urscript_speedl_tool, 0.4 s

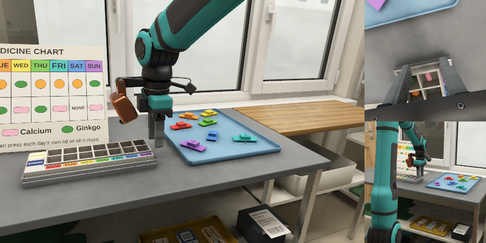R -55 270 616, 0 100 0, 38 0 -92, 44. Camera 331, 2 34 94, 100 -5 0

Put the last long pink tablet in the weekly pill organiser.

speedl(in_tool([-0.053, -0.005, 0.000, -0.01, 0.00, -0.07]), a=5)
rq_move(239)
